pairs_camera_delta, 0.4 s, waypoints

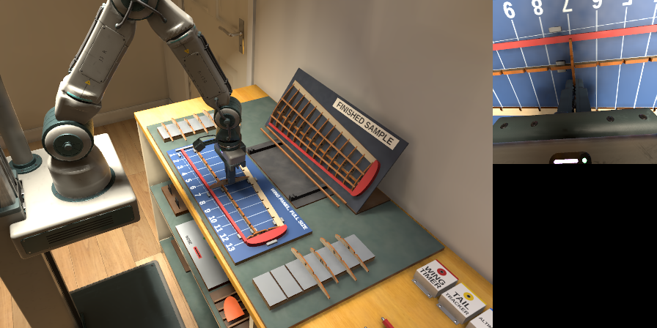R -47 42 1163, 0 78 62, -46 -55 70, 3. Base. Camera 801, 2 -79 -62

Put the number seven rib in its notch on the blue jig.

position x=-2 y=+4 z=+3 rotation rx=+0.8 ry=+1.1 rz=-1.5 grip=-3
